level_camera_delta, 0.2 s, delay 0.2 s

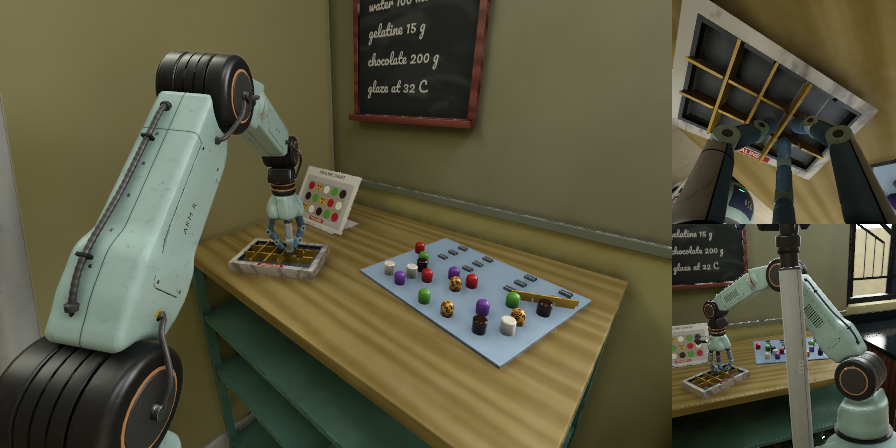R -140 404 823, -1 100 2, 96 2 -26, 19, tips 0 -17 147, 15 9 147, -15 9 147. Base. Camera 454, -1 39 92, 100 3 0

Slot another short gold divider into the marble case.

R491486503498500498499t500500500i500500500m500500500 B500500500
